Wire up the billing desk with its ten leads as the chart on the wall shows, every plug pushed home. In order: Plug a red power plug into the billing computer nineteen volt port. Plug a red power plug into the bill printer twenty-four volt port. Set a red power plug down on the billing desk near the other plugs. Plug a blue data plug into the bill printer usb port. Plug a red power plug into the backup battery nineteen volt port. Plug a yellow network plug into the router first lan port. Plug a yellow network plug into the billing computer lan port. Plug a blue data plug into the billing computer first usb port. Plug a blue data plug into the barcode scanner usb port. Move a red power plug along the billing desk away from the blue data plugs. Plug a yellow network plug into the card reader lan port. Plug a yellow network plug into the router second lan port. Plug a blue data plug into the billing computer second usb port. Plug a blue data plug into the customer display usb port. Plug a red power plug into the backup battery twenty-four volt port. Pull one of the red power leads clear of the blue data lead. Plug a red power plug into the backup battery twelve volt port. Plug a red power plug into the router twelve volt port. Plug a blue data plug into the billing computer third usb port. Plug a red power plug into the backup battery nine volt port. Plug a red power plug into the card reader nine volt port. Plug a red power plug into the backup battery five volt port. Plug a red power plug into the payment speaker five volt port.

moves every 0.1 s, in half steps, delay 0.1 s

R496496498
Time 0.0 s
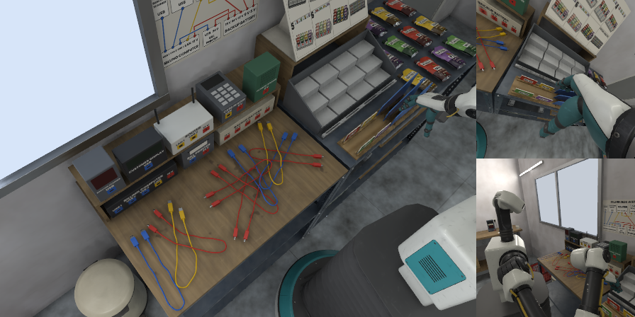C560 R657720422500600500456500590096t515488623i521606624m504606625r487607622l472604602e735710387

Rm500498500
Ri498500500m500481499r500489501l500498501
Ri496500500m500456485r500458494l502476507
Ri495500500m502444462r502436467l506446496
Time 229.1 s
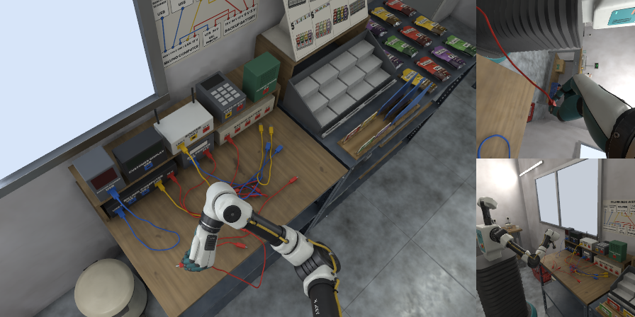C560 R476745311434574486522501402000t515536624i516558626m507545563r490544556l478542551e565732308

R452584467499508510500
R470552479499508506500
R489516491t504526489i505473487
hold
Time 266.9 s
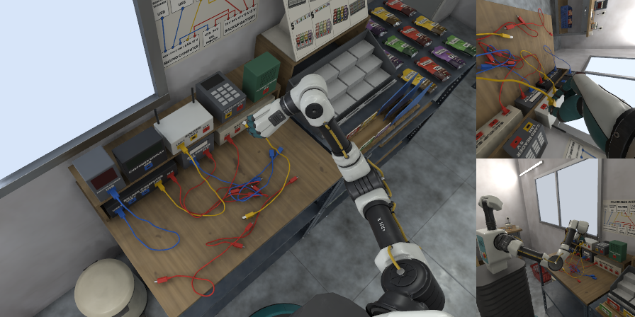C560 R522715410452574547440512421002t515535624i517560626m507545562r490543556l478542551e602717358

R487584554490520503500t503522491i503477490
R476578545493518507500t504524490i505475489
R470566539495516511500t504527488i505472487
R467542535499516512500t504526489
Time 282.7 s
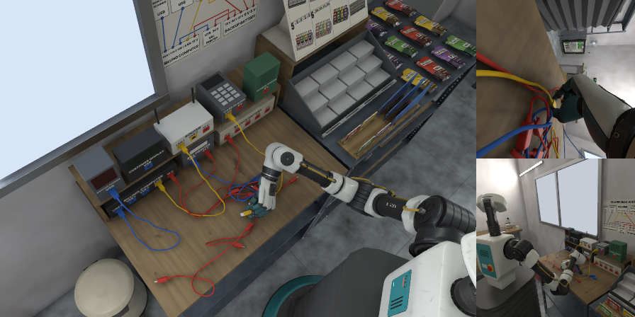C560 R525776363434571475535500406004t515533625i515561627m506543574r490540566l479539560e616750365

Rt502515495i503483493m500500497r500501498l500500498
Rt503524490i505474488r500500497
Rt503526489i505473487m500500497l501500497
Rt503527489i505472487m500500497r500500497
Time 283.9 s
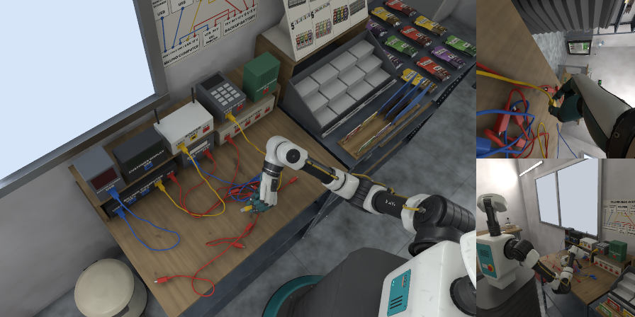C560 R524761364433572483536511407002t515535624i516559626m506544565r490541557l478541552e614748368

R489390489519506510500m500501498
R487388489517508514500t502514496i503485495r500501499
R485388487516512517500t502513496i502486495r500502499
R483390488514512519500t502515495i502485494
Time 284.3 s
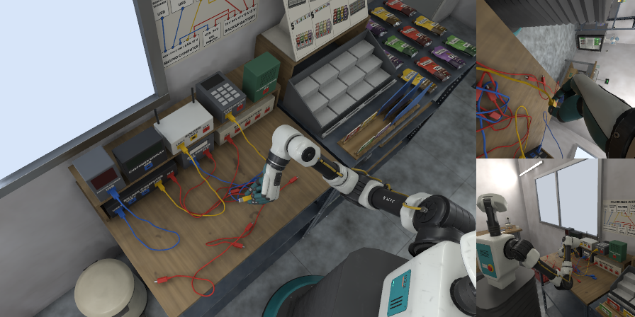C560 R521739362426567496528526408003t515534624i516559626m506545563r490542556l478542551e609744371

R481392488510514519500t502513496i502486495
R477394490508514519500
R472402497504520520500
R469418507498526518500
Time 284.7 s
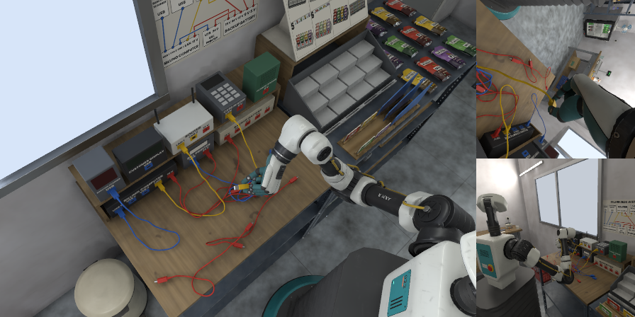C560 R517719362419558506517533407003t515534624i516559626m506545563r490543556l478542551e602741372

R466450523493532511500
R467484535490536503500
R468512541488536497500t502516494i503484494
R466524546485536495500t502519493i503481493
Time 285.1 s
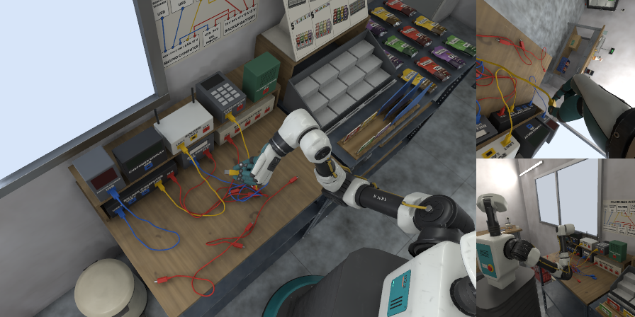C560 R510712368419554522493529404003t515534624i516559626m506545563r490543556l478542551e594739369

R467532548483534494500t503521492i504479492
R465534548483534496500t503524491i504476490
R465536548485536495500t503526489i504473488
R463536548485536495500t504527489i500472487
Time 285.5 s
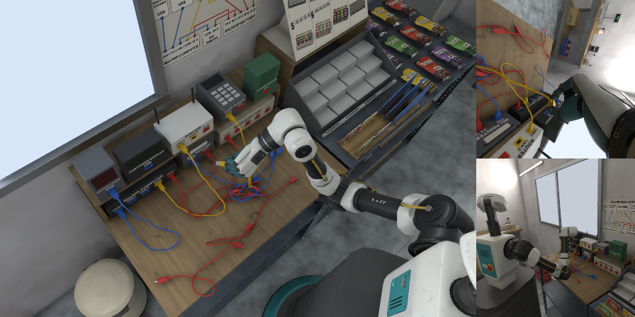C560 R503719379428561534471518406001t514535624i520559626m506545563r490543556l478542551e591740366

R462536546486536497500t506526489i503472487
R463536548486536497500t507527489
R462538546486534497500
R462538546488534499500
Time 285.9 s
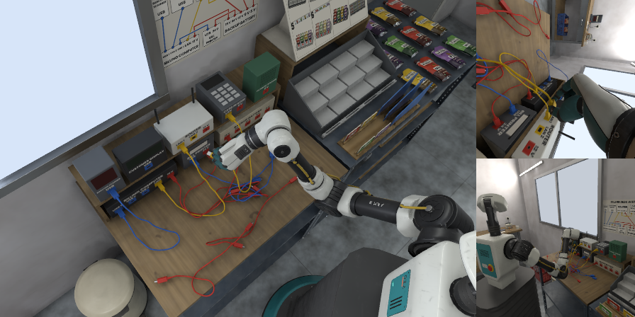C560 R494729391442568544446508416002t515535624i516558626m506545563r490543556l478542551e586741361

R464534540490532501500
R465528536492530501500
R467518533494526503500
R473508529496522504500
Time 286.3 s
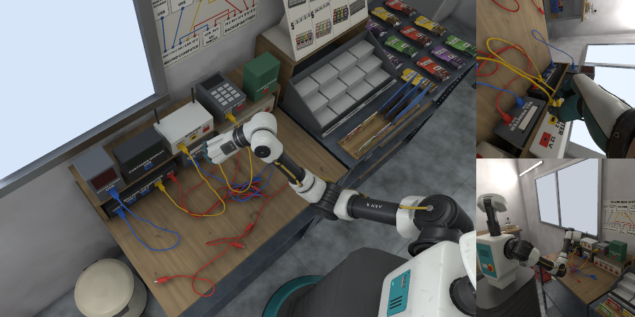C560 R488735398451571550431503427002t516535624i516558626m506545563r490543556l478542551e583740358

R480502522498516504500
R487500513500510502500
R493498507500506502500t503521492i503479491
R494496505t502513496i502487495
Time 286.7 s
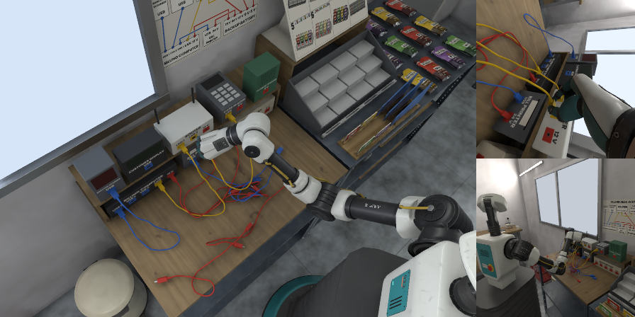C560 R484736403455571553424500435002t516535624i516559626m506545563r490543556l478542551e579738357

hold
hold
hold
hold
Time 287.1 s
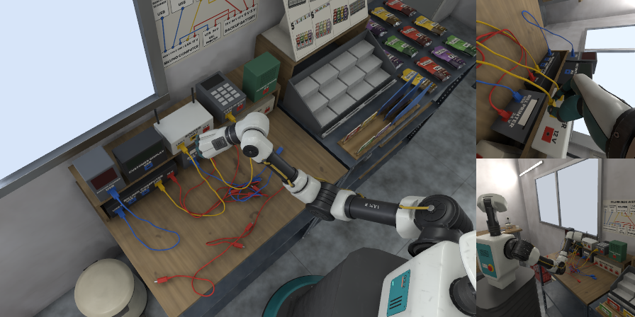C560 R483736404454571554424500435003t517534625i516559626m506545563r490543556l478542551e579738357

hold
R500496500502498500500
R498496504504494500500
R499496508504492498500
R499496508502494498500
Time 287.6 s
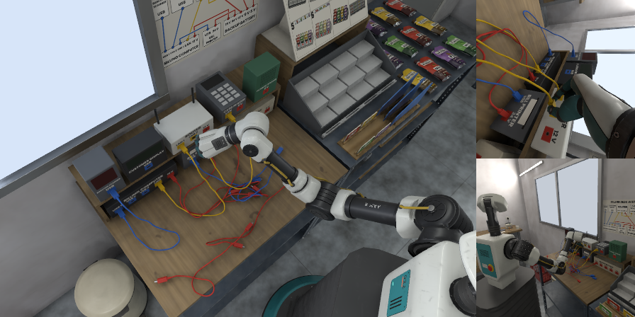C560 R483736404454570554425501434003t517534625i516559626m506545563r490543556l478542551e579738357

R497496506
R494496505
R494494505
R494494505
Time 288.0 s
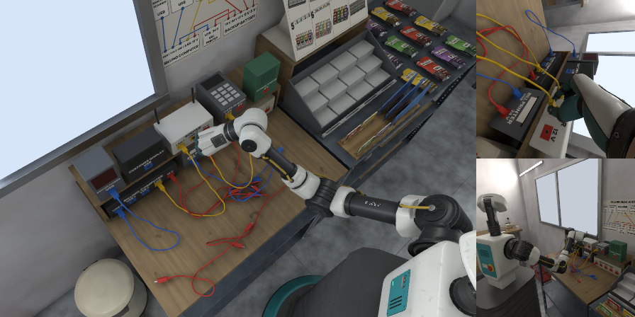C560 R482736406453571553427502432003t517534625i516559626m506545563r490543556l478542551e578735359

R496496502
hold
Rt500514496
hold
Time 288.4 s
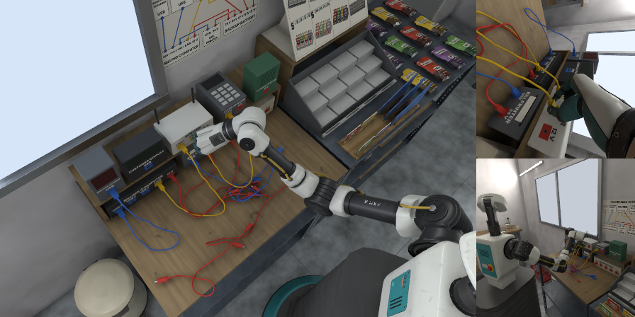C560 R481736407453571553427502432003t517534625i516559626m506545563r490543556l478542551e578735359

Rt500515495i502485495
Rt500518494i502482494
Rt501520492i503480492
Rt501522491i504477490
Rt502525490i505475489
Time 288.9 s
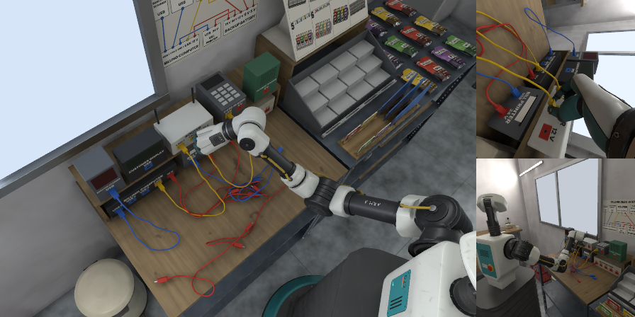C560 R481736407453571553427502432002t517535624i516559626m506545563r490543556l478542551e577735359

R498496502t500517494i502483494
R495496509498498498500t501521492i504479492
R493496515t501525490i505475489
R493496515500500498500t501528488i505472487
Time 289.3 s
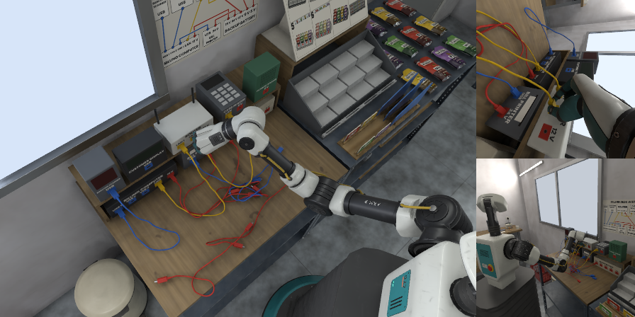C560 R481736408453571552427502432002t517535624i516559626m506545563r490543556l478542551e577734360

R495498515t501531486i504468484
R496498517t502533483i507466481
R498500518t502535482i507464480
R498500516
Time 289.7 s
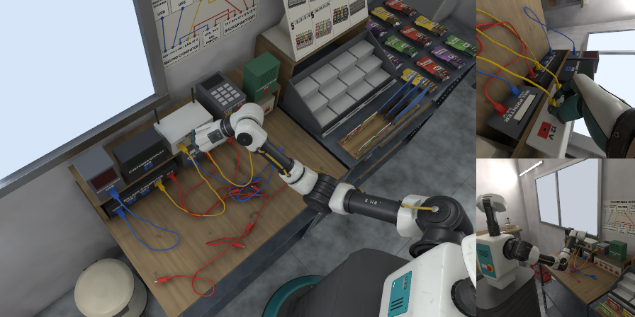C560 R480736409453572551428502431001t517536624i516559626m506545563r490543556l478542551e576732361

Rt502533483
R499498510
R499498506
R498498500
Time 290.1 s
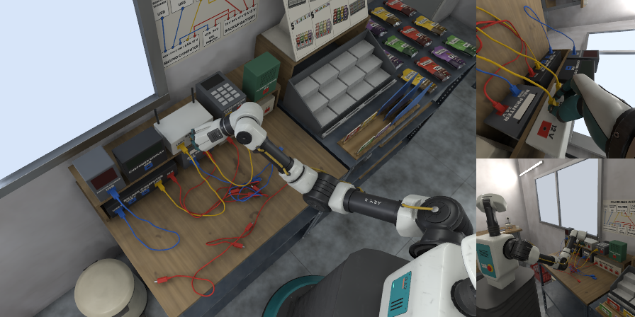C560 R480736410453572551428502431000t517537624i516560626m506545563r490543556l478542551e576731362

R500496496
R501496492
R503496492
hold
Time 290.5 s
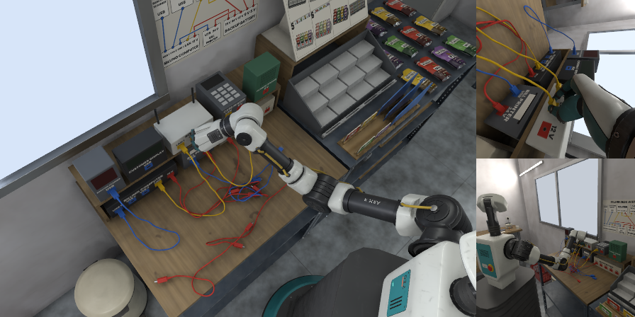C560 R480736409454572552427503431001t516536624i516559626m506545563r490543556l478542551e576732361

Rt501527488i506470485
Rt500519493i504477491m500501499r499501499l500501499
Rt500517494i504479492
Rt500515495i502482494
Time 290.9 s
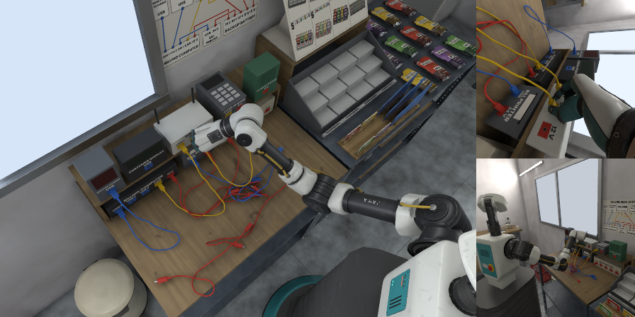C560 R480736409454572552427503432002t516535624i518559626m506545562r490544555l478542550e576733361

Rt500506499i499493498m500499501r500499500l500499501
Rt500500499i499501500m500499501r501499501
Rt500498499i499503499
Rt501496499i499505499
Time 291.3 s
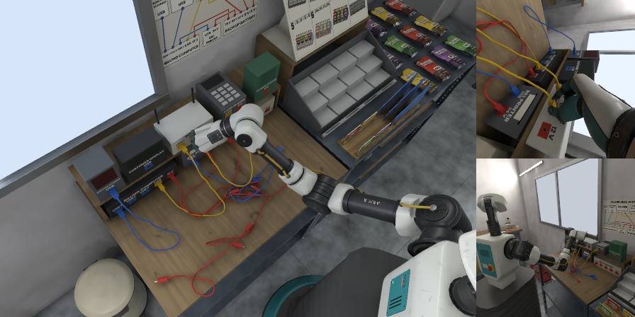C560 R480736409454572552427503432005t515533625i516560627m506545563r490543556l477542551e576733360

Rt500490500i498510499m500499505r500500503l501498502
Ri500508499m500499504r500499504l501499502
Rt499495500i500504500m500499508r500498507l501498506
Rr499499504l501499504
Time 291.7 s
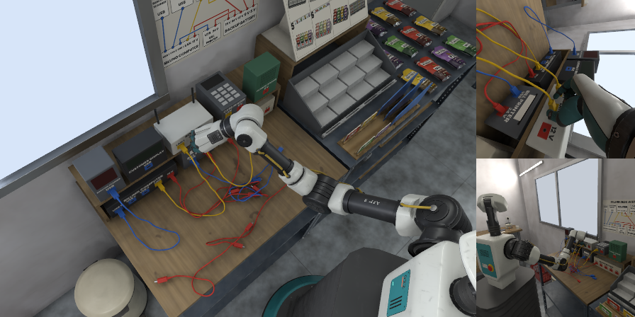C560 R480736409454572552427503431018t515524624i515569625m506544567r491542560l478540554e576733360

Rm500500503r499501503
R504494496m500500502r500500502l500500502
R513482485m500500502r500500502
R526470473l500500502
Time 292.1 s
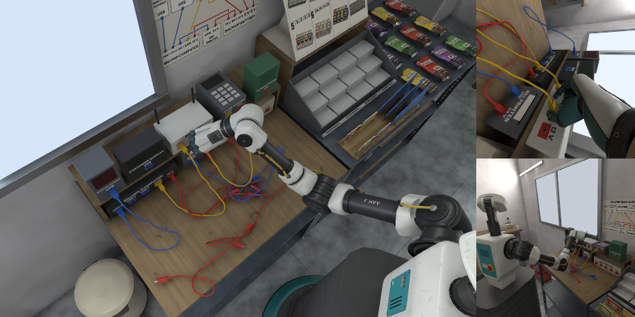C560 R480736408454572552427503431017t515524624i515569626m507543571r490542563l479539557e576733360

R547460463500502500500m500500502r500499501l500500502
R564460459500504500500r500499501
R585466463500514500500r500499501
R598476472500524500500
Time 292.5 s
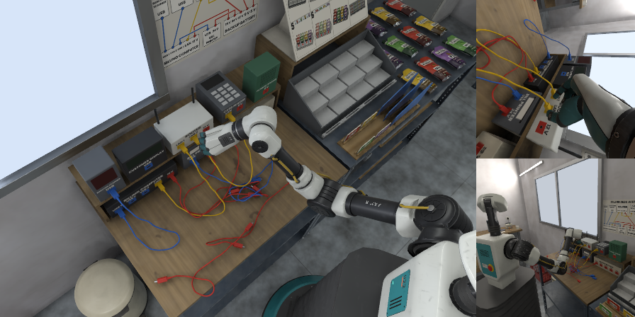C560 R493728401455571554424502435017t515524624i515569626m507543573r490541565l478539560e583739360

R605490488498530500500r500500501
R607500504498532500500
R606512518500534500500
R603520526500534500500
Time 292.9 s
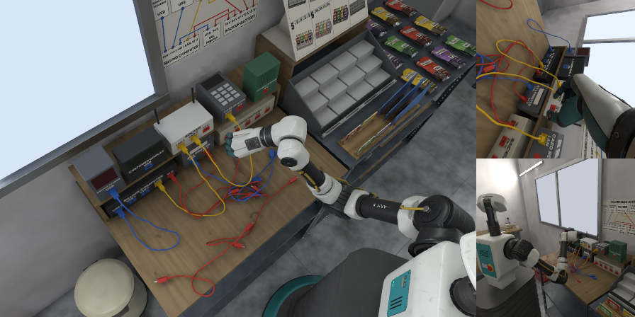C560 R515728402468571562412501453017t515524624i515569626m507543574r490540566l478539560e600747363

R598530535500532500500
R590534539500530500500
R585542544500532502500
R577550545502534502500
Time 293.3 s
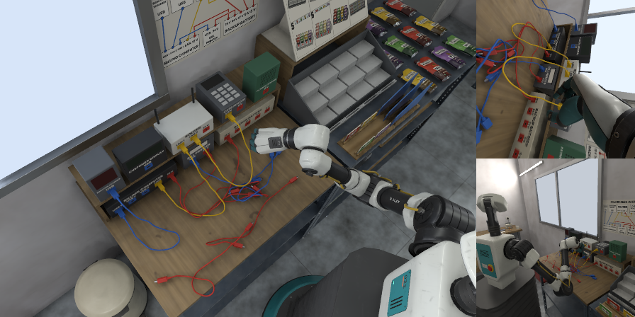C560 R534735410482571568404500473017t515524624i515569626m507543574r490540566l478539560e628745373

R565564544502534500500
R548574539502534500500
R531580531500528500500
R516578519500520500500
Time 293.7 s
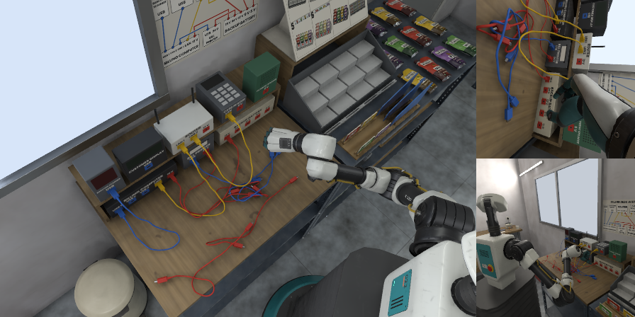C560 R545748418496571570400500494017t515524624i515569626m507543574r490540566l478539560e641743374

R507570509502510500500
R502560502502504500500
R502544500
R500528498
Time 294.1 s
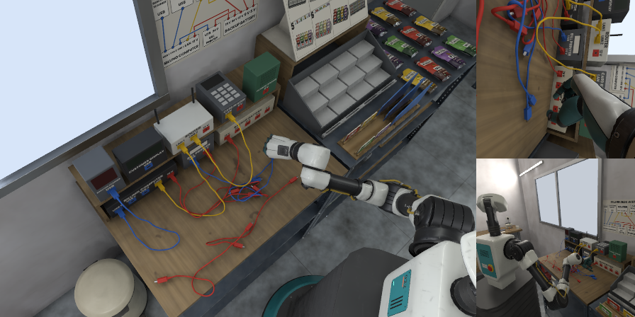C560 R547763421500571571400500501017t515524624i515569626m507543574r490540566l478539560e642751364

R500516498
R500508498
R500502498
hold
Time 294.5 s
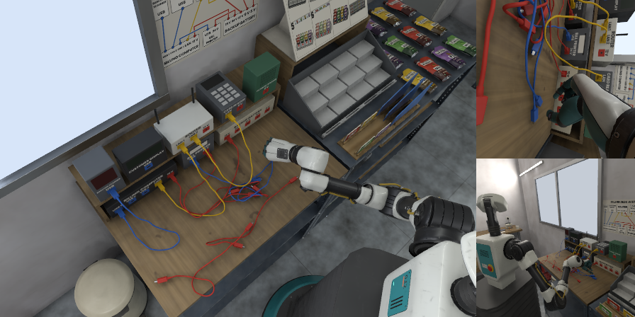C560 R547766421500571571400500501017t515524624i515569626m507543574r490540566l478539560e642752362

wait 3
R492502499t500502500i500496499
R484506500t501510498i501489497m500501499r500500498l501500498
R484514500t500503500i500496499m500501501r500499500l501500500
R490520499t501510498i502490498m500500498r500500498l501500498
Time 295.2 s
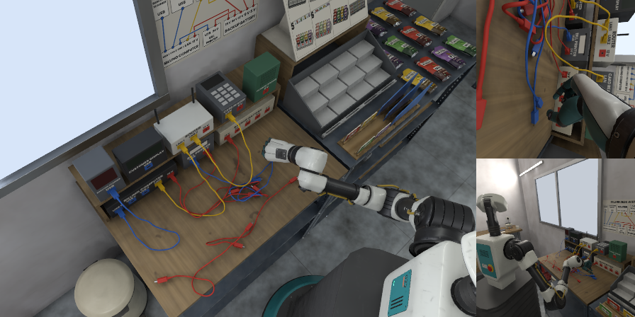C560 R545767421500571571400500501012t515527624i515565625m507543573r490540566l478539559e640753361

R496524498500498500500t500500501i500501501m500500501r500500501l500500501
R500518498t501507498i501494498m500500498r500501498l500500499
R502514498t499494502i498508502m499500502r500500501l500500501
R500510498r500500501
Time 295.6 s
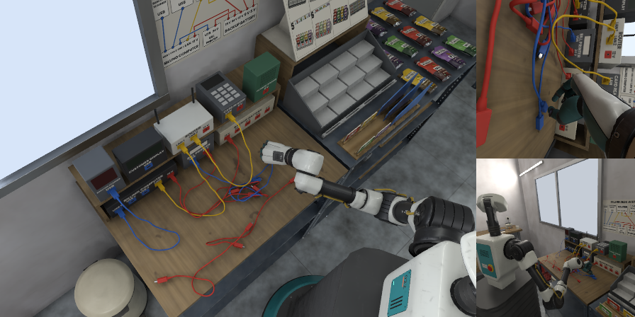C560 R544772421500571571400500500002t516534623i517559623m507544572r490541564l479539559e639754358

R502506498m500500502
R504502498
R506502497t500498500
R508504499
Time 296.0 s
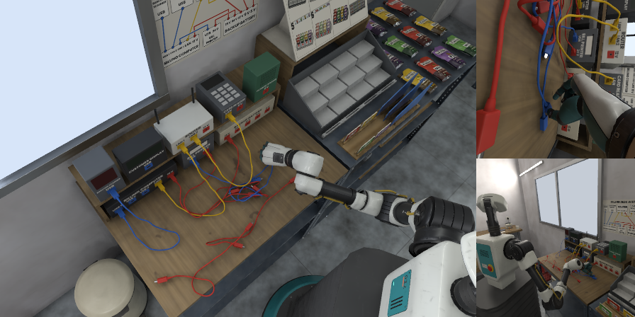C560 R544774421500571571400500500012t514528625i515566625m506544575r490540566l479539559e639755357

R508506499t501498500
R506506499
R502506498t502499500
R498506498t503500500
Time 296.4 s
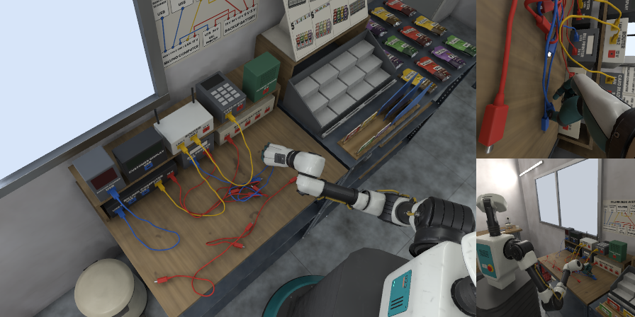C560 R546775421500571571400500500015t513526624i515567625m507544575r490540566l479539559e641754358

R498504498
hold
Rt504500500
Rt502500500
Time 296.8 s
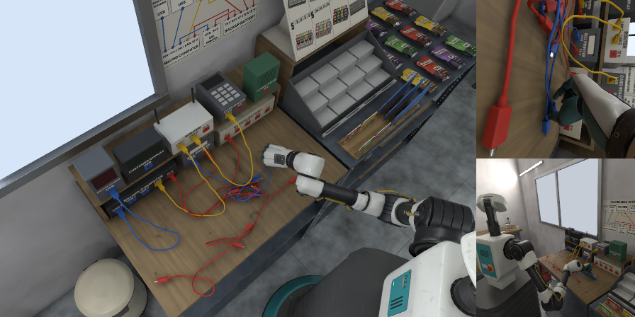C560 R546776421500571571400500500014t515526624i515567625m507544575r490540566l479539559e641755357

hold
hold
hold
R502498498t500504500i501495500
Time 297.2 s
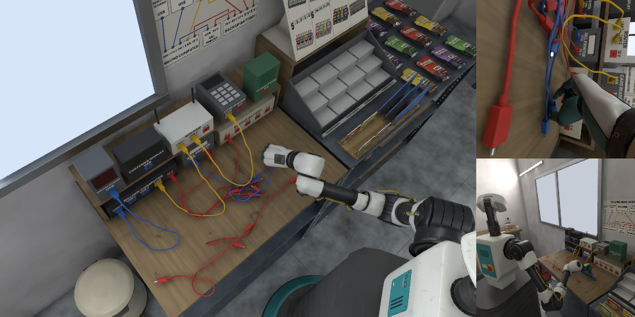C560 R546776421500571571400500500014t516526624i515567625m507544575r490540566l479539559e641755357

R502500498t499504500
R502500498t499504500i500494500
Rt499504500i500494500
Rt500504500i501494500
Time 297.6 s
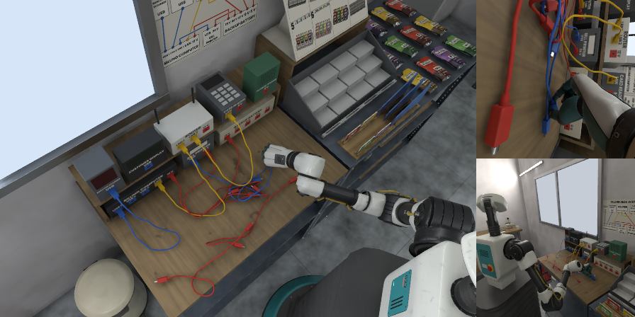C560 R546776421500571571400500500008t515530624i515563626m507544575r490540566l479539559e641754357

Rt500504500i501493499
Rt500504500i501492499
Rt501500500i501494499
Rt501510497i502488496m500500498r500500499l500500499
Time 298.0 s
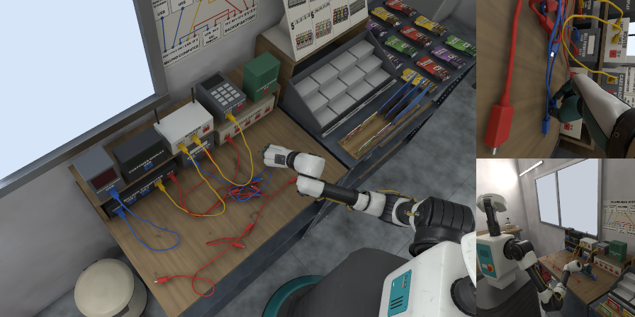C560 R546776421499571571400500500003t515533625i516558627m507544575r490540566l479539559e641754357

Rt502520493i504479491m500500497r500500497l500500497
Rt503527488i505474487m500500497l501500497
Rm500500497r500500497
Rt503526489i504474487m500500497r500500497l501501498
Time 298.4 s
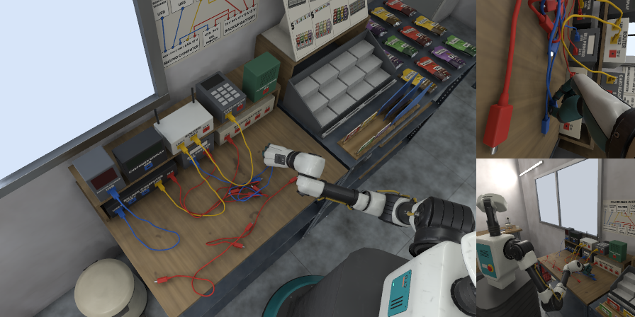C560 R546776421499571571400500500000t515535624i517556626m507544572r490540563l479539557e641754357

R500496498500500500500m500500497l500500498
Rm500500497r500500497l500500498
Rm500500497r500500497l500500498
hold
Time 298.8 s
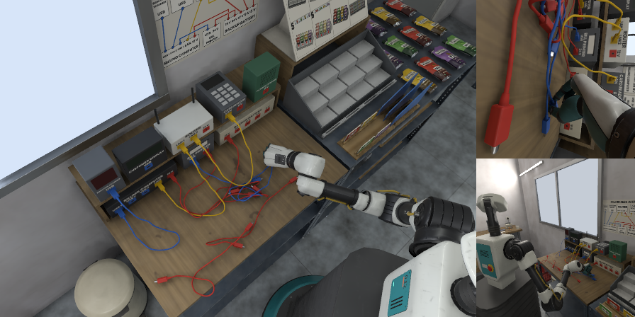C560 R546776421499571571400500500000t515535624i516556625m507544568r490540560l479539554e641754357

Rt502524490i504477489m500500498r500500498l500500498
Rt501511497i502489496m500500499r500501500l501500500
Rt500499500i500501500m500500501r500500501l500500501
Rt500497500i499502500
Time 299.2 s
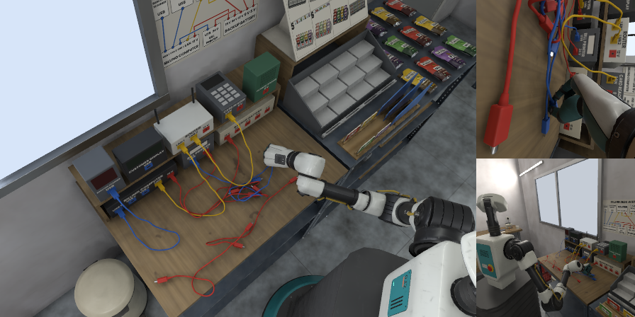C560 R546776421499571571400500500002t515534624i517556626m507544566r491541559l479540553e641754357

Rt500496500i499504500
Rt500490500i499512499m500500502r500500502l500500502
Ri499512499m500501503r500500503
Rt500495500i499508500m500501504r500500504
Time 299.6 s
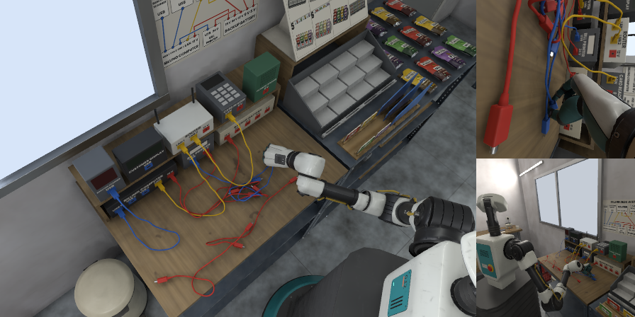C560 R546776421499571571400500500015t515525624i516566625m507544569r491540561l478540555e641754357

Rm500500502r499500504l500500502
R500492500t500501500m499500502
R500482500i500499500m499500502r500500502l500500502
R502468500r500500502l500500502
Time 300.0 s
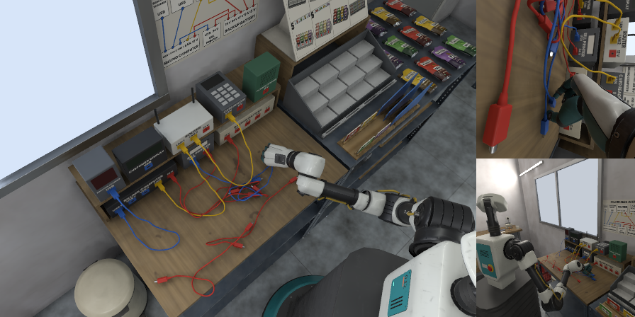C560 R546775421499571571400500500017t515525624i515569626m506544571r490540565l478539557e641754357

R504458498m500500502
R504460498
R504468500l501500501
R502478500m500499501
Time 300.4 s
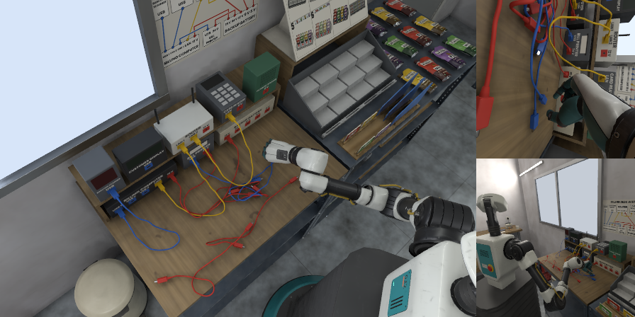C560 R547767421499571571400500500017t515525624i515569625m506544573r490540566l478539559e643751362

R502484498
hold
hold
hold
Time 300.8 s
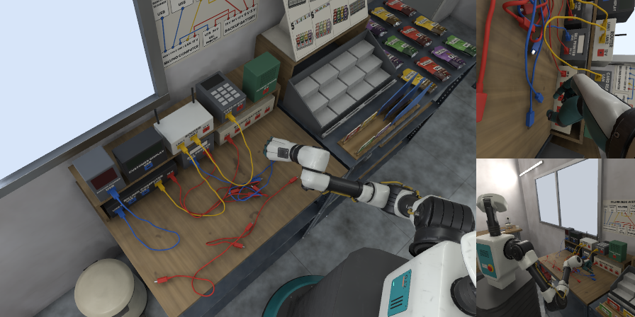C560 R547766421499571571400500500016t515525624i515569625m506543574r490540566l479539559e643750363

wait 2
R492500497500494500500i500499500
R483504496500486500500t501506499i501493499m500500499r500500499l500500499
R481512496500482500500t500502500i500498500m500501500l500499500
R488520497500484498500t501507499i501493498m500500499l500500499
R494524497500490500500t499499501i499502501m500500501l500500501
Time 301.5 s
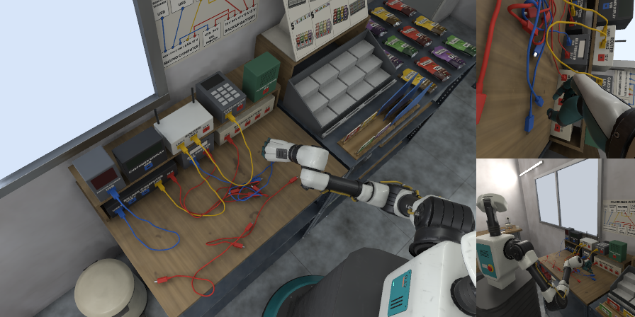C560 R544767421494571570400500492011t516528624i516565625m506543573r490540566l479539559e643750364

R498522496500494500500m500500501
R500518496i499503501r500500501
R500514498
Rt500499500
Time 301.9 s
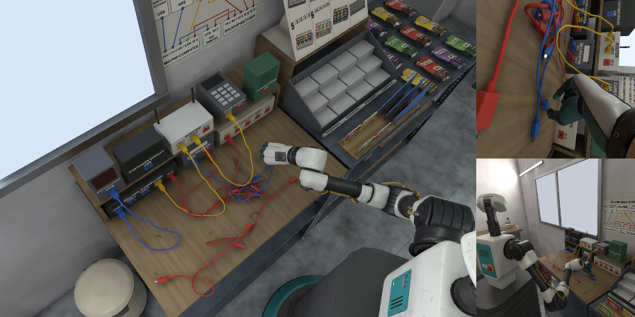C560 R543773421491571570401500487013t515527625i515567626m506543574r490540566l479539560e643751362

R502504500
R502502498
R504502498
R504502498
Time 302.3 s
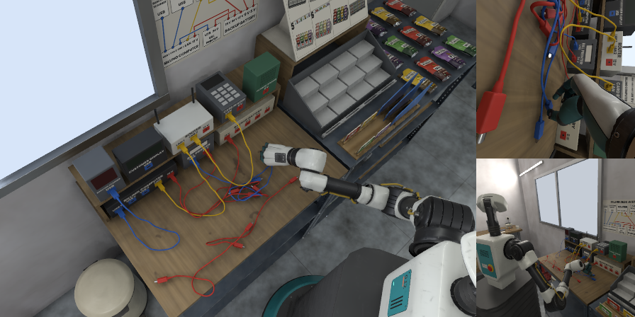C560 R544774421491571570401500487013t515527624i515567626m506543574r490540566l479539560e644751362

R504504500
R502504500
R498502498
R498500496
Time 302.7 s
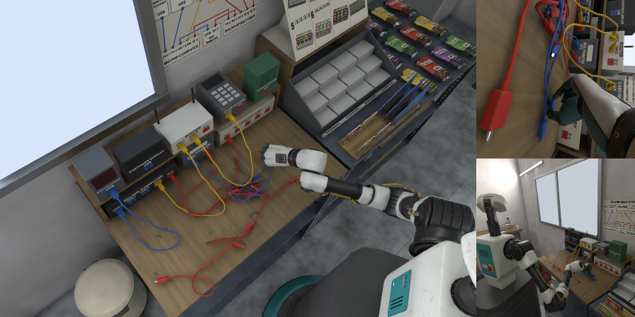C560 R545775421491571570401500487013t515527624i515567626m506543574r490540566l479539560e645751362

hold
R500498498
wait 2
R502498498t500506500i500494500
R502500500
